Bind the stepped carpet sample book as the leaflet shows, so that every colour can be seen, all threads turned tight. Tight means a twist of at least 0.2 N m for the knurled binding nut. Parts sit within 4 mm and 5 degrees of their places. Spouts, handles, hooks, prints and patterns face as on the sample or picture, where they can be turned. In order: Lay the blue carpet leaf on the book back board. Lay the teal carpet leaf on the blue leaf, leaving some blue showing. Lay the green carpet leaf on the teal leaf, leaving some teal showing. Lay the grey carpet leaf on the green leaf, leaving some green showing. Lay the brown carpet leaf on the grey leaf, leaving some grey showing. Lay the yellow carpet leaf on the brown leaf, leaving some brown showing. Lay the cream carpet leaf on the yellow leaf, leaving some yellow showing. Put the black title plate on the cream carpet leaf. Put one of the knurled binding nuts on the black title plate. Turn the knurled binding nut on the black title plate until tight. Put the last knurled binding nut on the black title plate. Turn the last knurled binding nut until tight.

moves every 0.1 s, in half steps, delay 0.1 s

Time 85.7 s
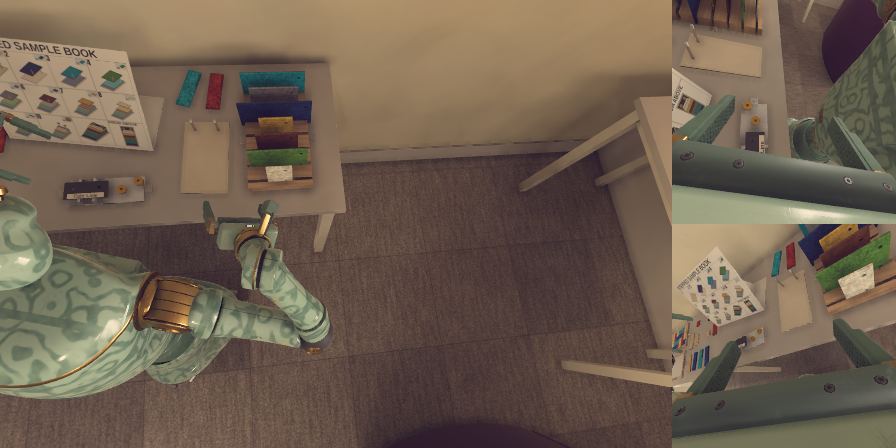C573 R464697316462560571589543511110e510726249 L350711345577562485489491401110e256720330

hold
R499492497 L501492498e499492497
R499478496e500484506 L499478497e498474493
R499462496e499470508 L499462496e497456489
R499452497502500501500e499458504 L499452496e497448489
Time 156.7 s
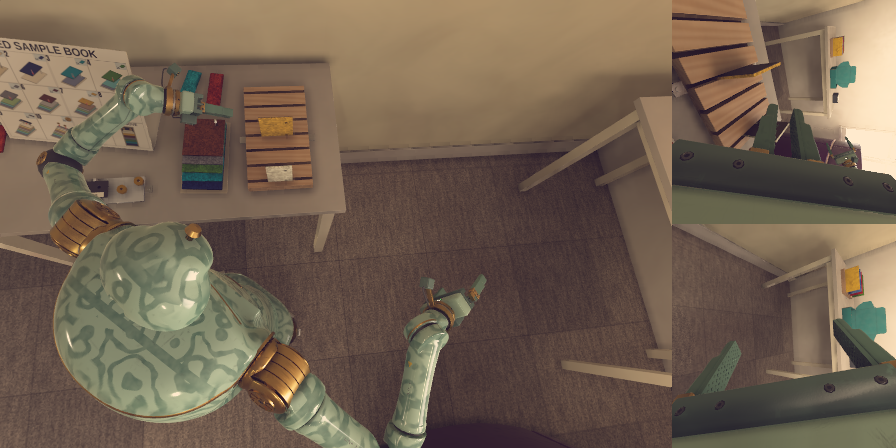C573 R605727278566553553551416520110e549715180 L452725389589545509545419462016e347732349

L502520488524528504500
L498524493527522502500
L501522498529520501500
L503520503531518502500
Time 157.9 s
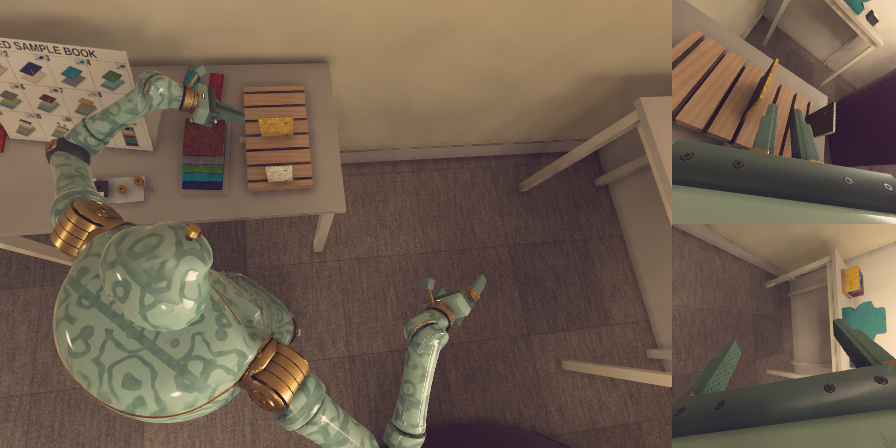C573 R605727278566553553551416520110e549715180 L459734393585552502521470407016e353729356

L524500522533512508500
L529506520533512508500
L531514520529512507500
L531524514520506504500
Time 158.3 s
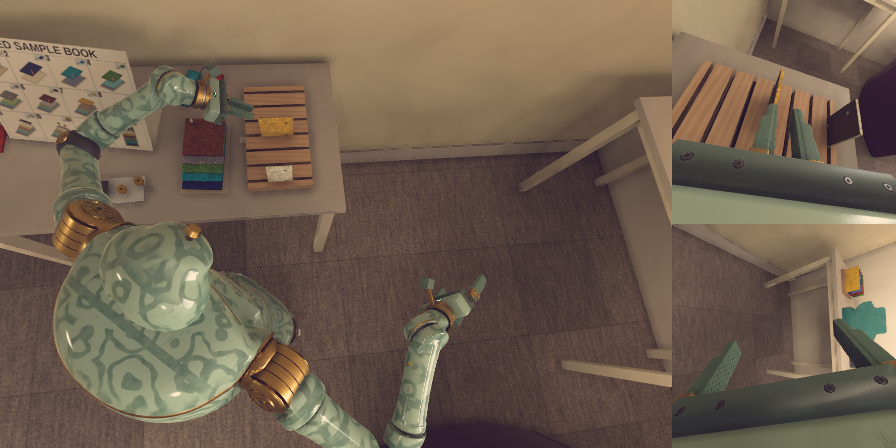C573 R605727278566553553551416520110e549715180 L465735398582556507512494401016e359727360

L527530507508502502500
L514520502
L504506501
hold
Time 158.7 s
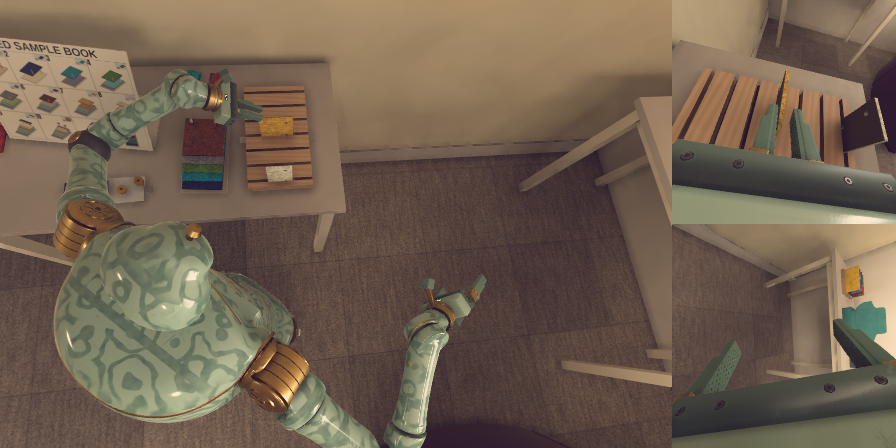C573 R605727278566553553551416520110e549715180 L469740400581557508510500401016e364730362

hold
L506510500500500500518
L515522500
L520530502
L522530503
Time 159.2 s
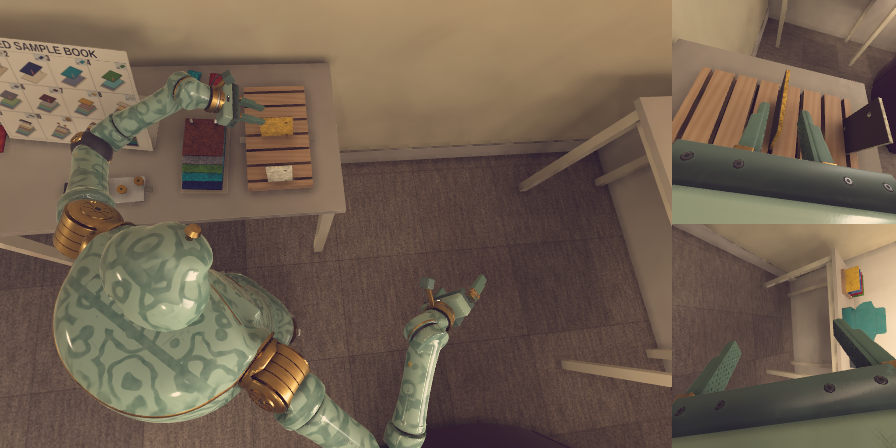C573 R605727278566553553551416520110e549715180 L471742400581557508510500401034e365731362

L520528504
L516524503
L508514501
hold
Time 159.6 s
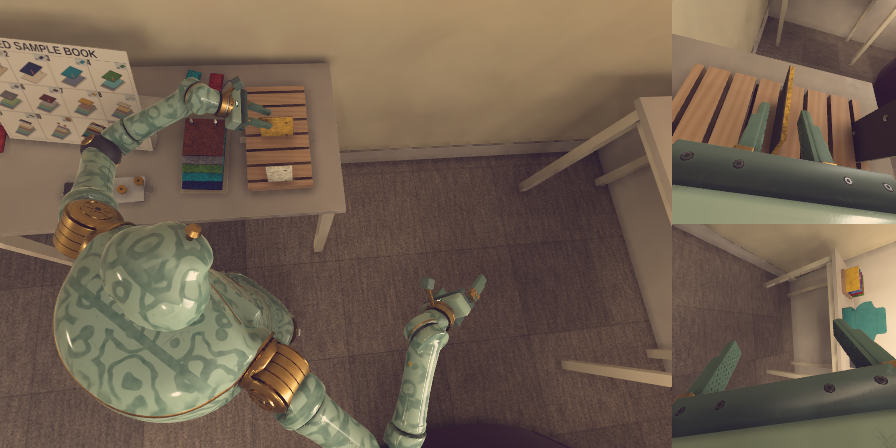C573 R605727278566553553551416520110e549715180 L475749400581558508510500401034e369734361

hold
hold
L500498500500500500466
hold
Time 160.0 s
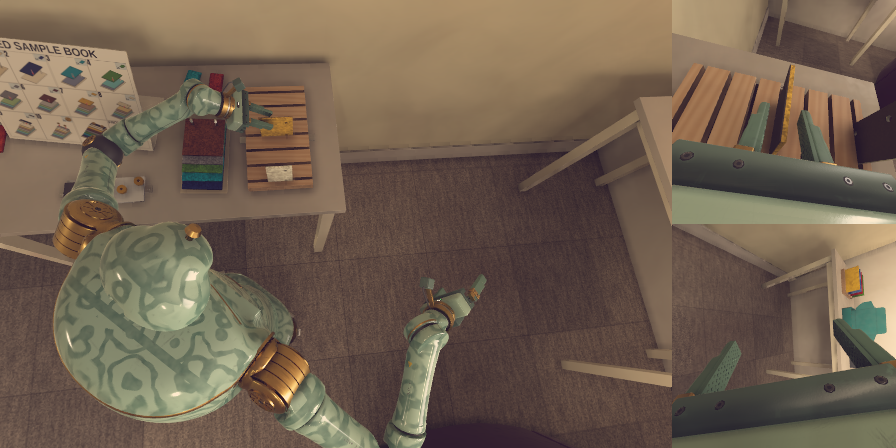C573 R605727278566553553551416520110e549715180 L476749400581557508510500401034e370734361

hold
hold
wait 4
L494488498
L486470498
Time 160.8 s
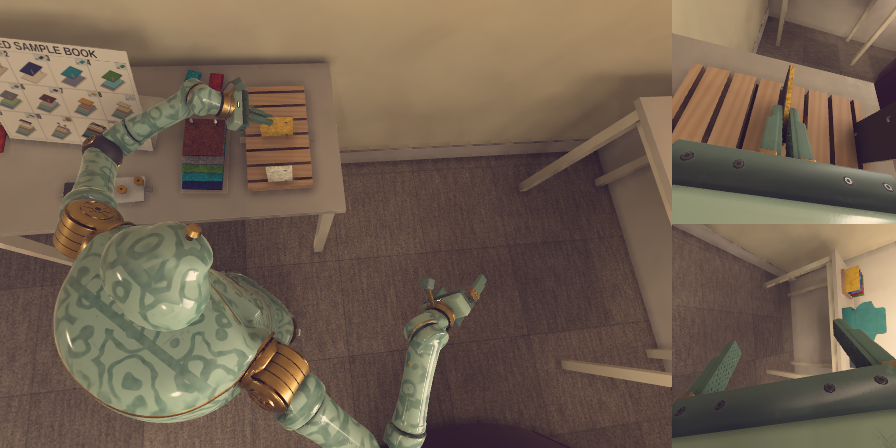C573 R605727278566553553551416520110e549715180 L476749401581557508510500401006e370734361

L474452496497496497500
L462442494492492491500e465490491
L456444492488488486500e458498480
L456454494483484480500e452502472
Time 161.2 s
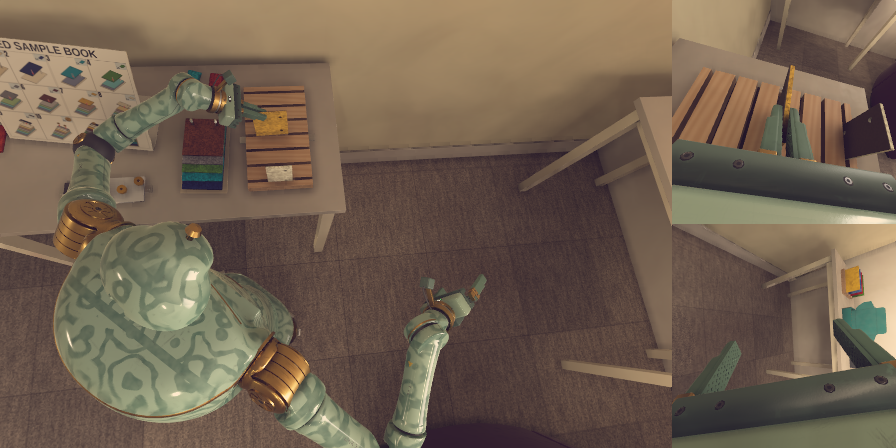C573 R605727278566553553551416520110e549715180 L472742400582556509512499401006e365731361

L456466494480480477500
L458474495480480477500
L460478494480480477500
L460482494480480477500
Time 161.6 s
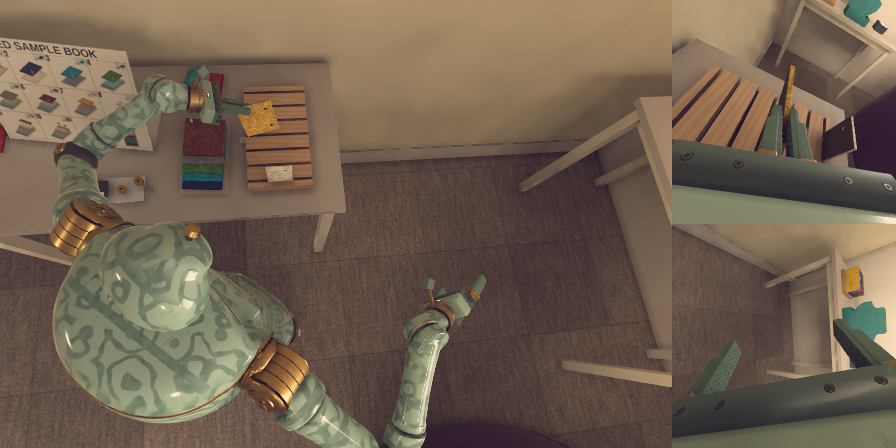C573 R605727278566553553551416520110e549715180 L461732398589543515525481405006e354733354

L460484494480480477500
L461486496482480477500
L461490496481480479500
L461494496480480479500
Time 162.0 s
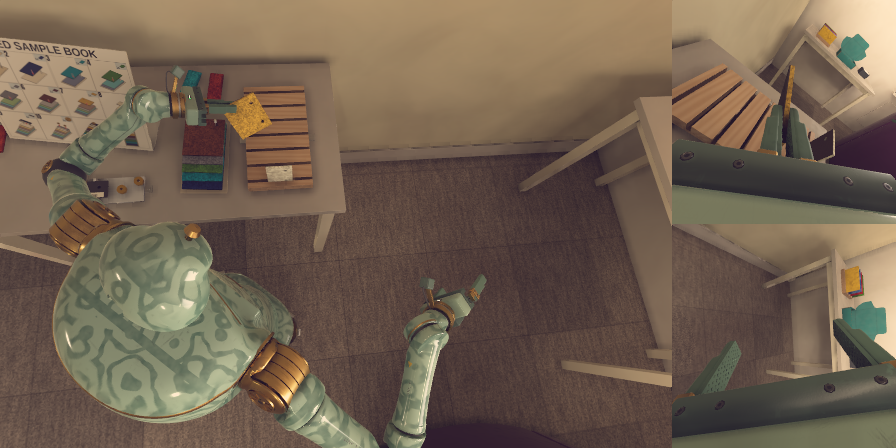C573 R605727278566553554551416520110e549715180 L452728397592530524534462414006e347738344

L461496496480480477500
L461498496480480477500
L463502497480480477500
L464504495482480477500
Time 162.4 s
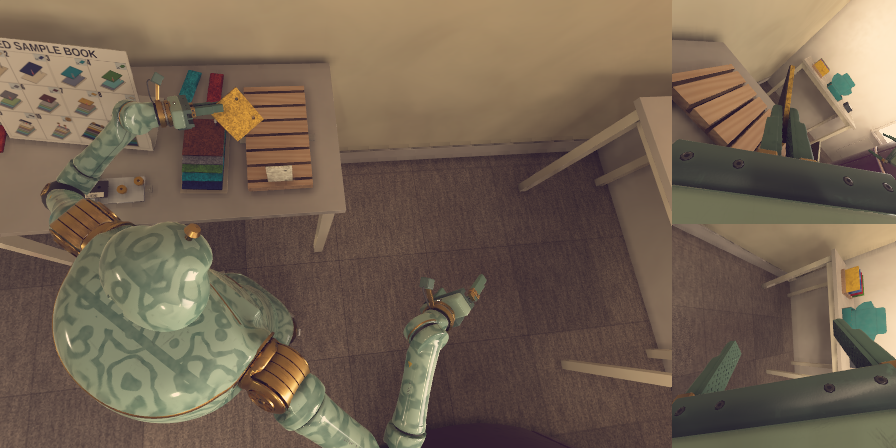C573 R605727278566553553551416520110e549715180 L444728396592519534539444427006e345745331

L464506495482480477500
L463510497480480479500
L463512497480480479500
L465514497482478477500
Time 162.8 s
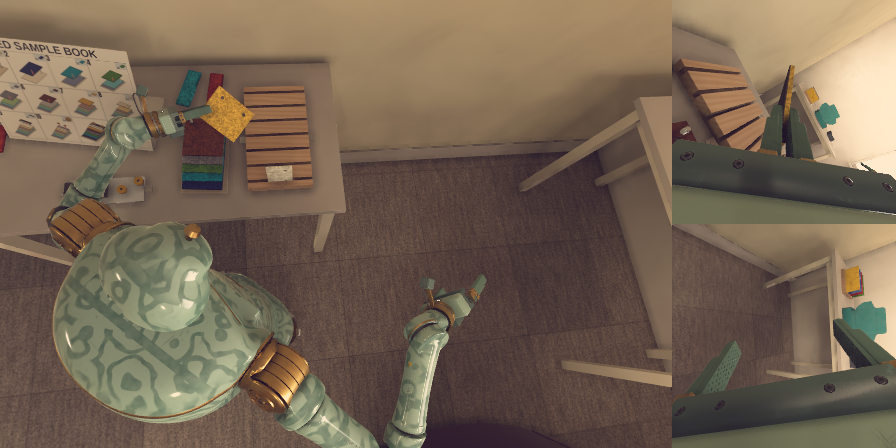C573 R605727278566553553551416520110e549715180 L436729395588509546538428442006e347753317

L465516497482478477500
L468520496480480477500
L468522496480480477500
L468526496482480477500
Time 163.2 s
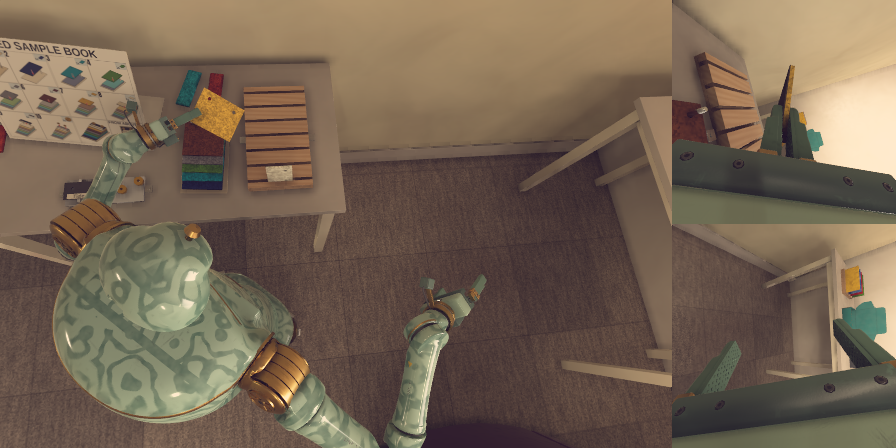C573 R605727278566553553551416520110e549715180 L428733395581503559532414460006e352759303

L467528498482480477500
L469532498480480479500
L470536497480480479500
L472538497480480477500
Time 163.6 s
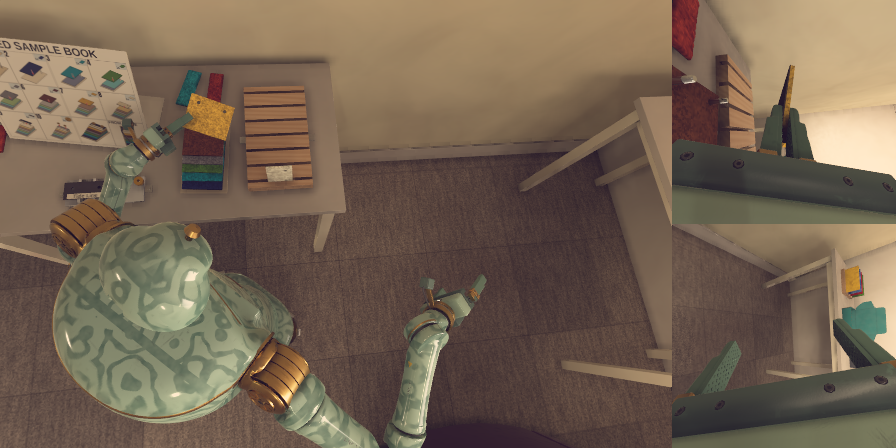C573 R605727278566553553551416520110e549715180 L421739394571499570522405477006e360763290

L472542497480480477500
L473548498481480479500
L478548497485482482500
L484544497488488486500
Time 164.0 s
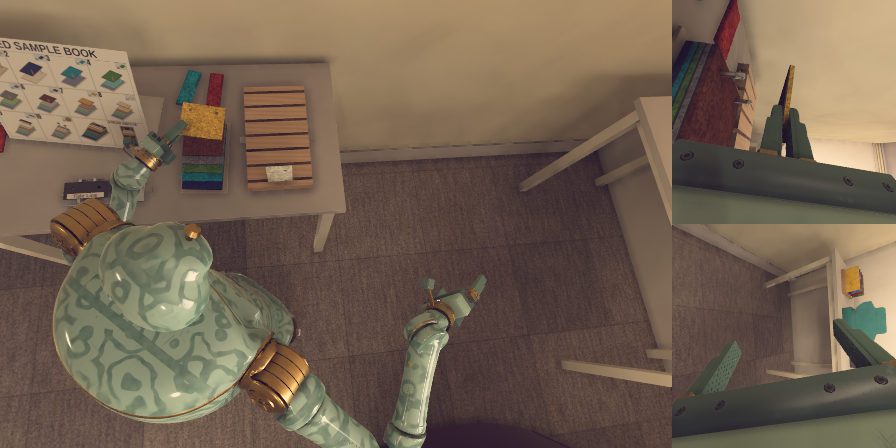C573 R605727278566553553551416520110e549715180 L415748393559499581507400494006e370764279

L490532499492492491500
L496518501
L500508500
L500502500
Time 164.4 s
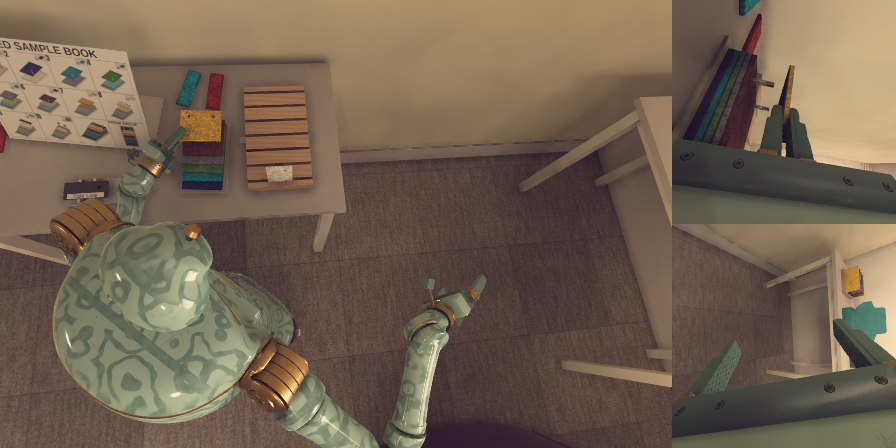C573 R605727278566553553551416520110e549715180 L413756393554500584501400500006e374764275

hold
hold
L500504500
L501510503
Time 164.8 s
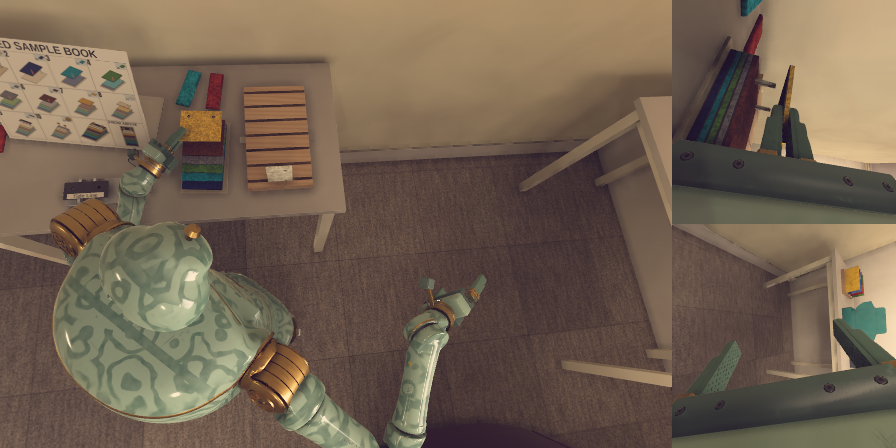C573 R605727278566553553551416520110e549715180 L413756393554500584501400500006e374764275

L499512502502500501500
L500512500
L500512500
L500510500
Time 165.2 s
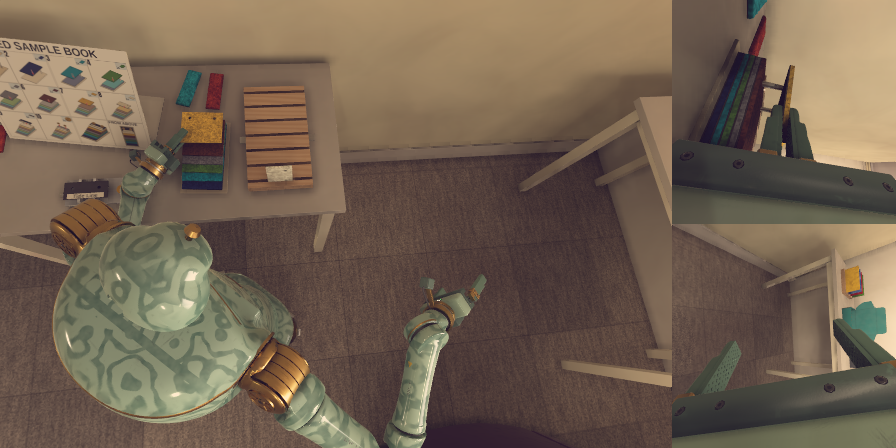C573 R605727278566553553551416520110e549715180 L413759393554500584501400499006e374764275

L500506500495500503500
L501504498492502506500
L501502498489502509500
L500502500489500509500
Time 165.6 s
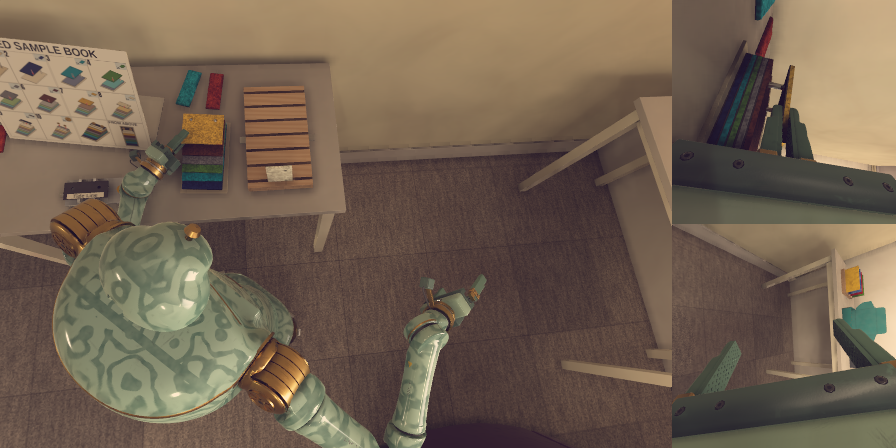C573 R605727278566553553551416520110e549715180 L413760393554505584504400503006e373764276

L502500501489500507500
L501504503491500508500
L499506502493500508500
hold
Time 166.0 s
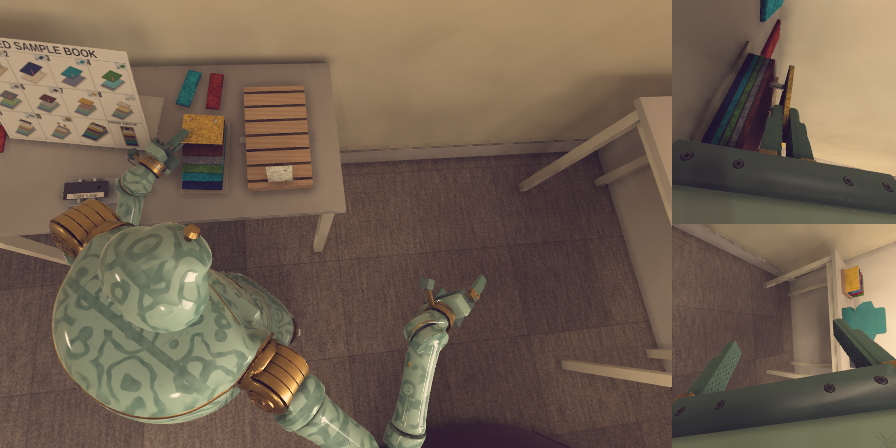C573 R605727277566553554551416520110e549715180 L413760393553512584508401509007e375765276

hold
hold
L500492500497500503500
L500480500
L500476500508502496500
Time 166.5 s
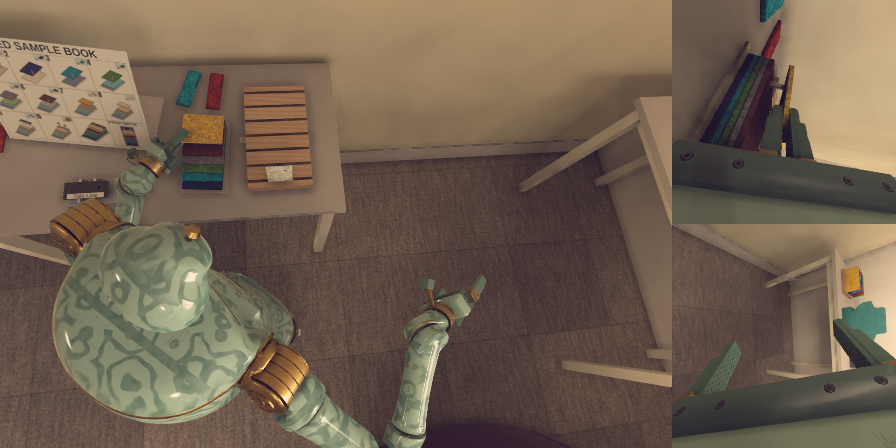C573 R605727278566553553551416520110e549715180 L413759393553514584509401511007e375765277

L501484498516502488500e478494495
L501492498517500487500e477492493
L497496501514498490500e480494496
hold
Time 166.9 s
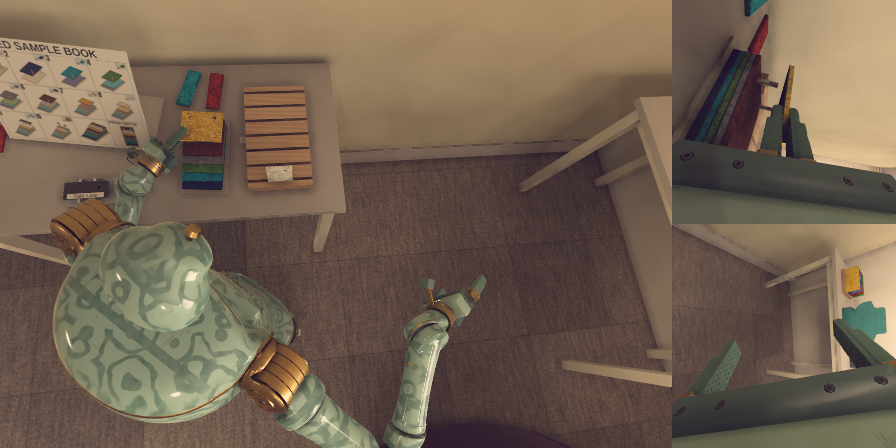C573 R605727278566553553551416520110e549715180 L413756393554504584504400502006e372764276

L498498499
hold
hold
L498506499
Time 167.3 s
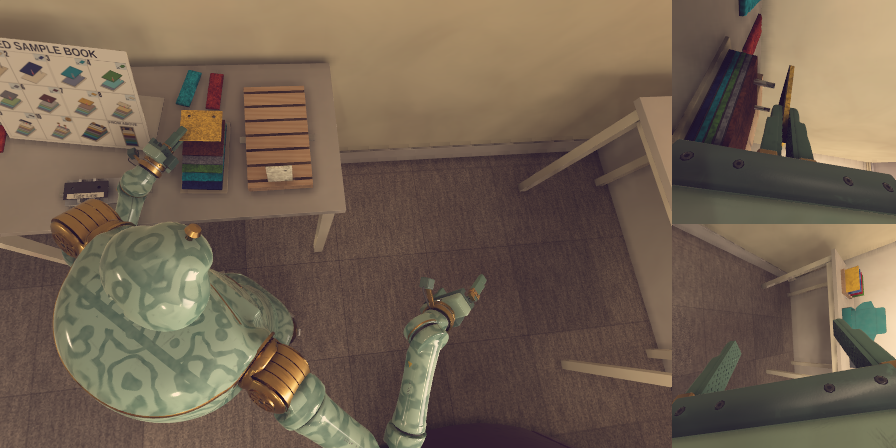C573 R605727278566553553551416520110e549715180 L413756393554501584502400500006e371764276

L498512499502500501500
L498514499
L500512500
L500512500
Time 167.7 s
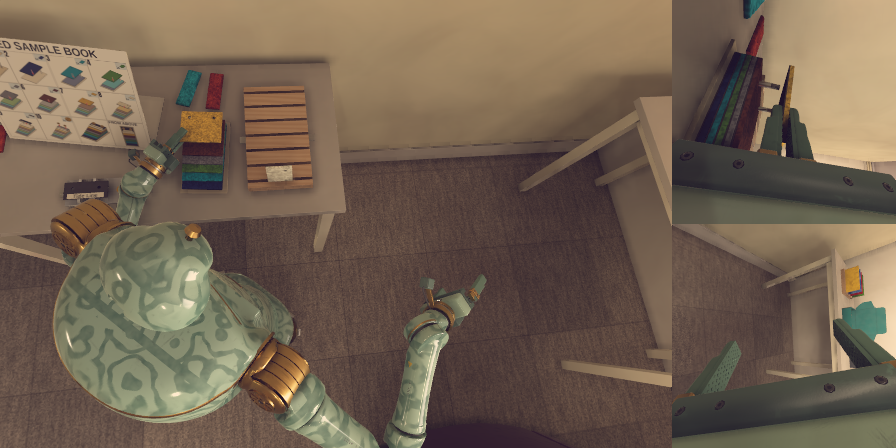C573 R605727278566553553551416520110e549715180 L413758393554500584502400499006e370764276

L500512500499498502500
L502508501494500504500
L502504501492500506500
L500502500489500507500e499500504
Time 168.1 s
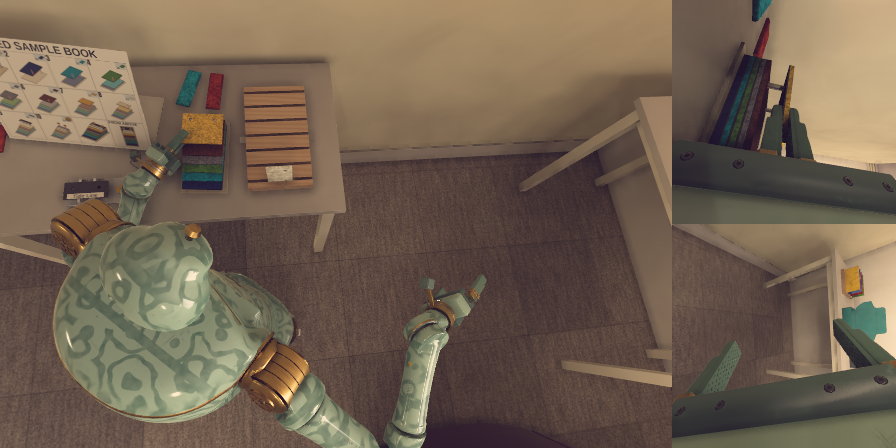C573 R605727278566553553551416520110e549715180 L413760393554502584504400500006e370764276

L500500500489500507500
L500500500489500507500
L500502500491500508500
L500502500494500504500
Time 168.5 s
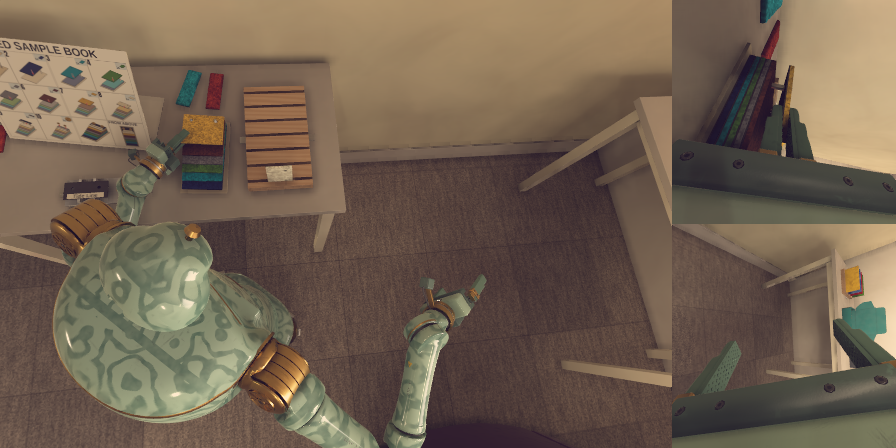C573 R605727278566553553551416520110e549715180 L413761393553512584509401508006e371764277

L500500500
hold
hold
L500500500500500500510
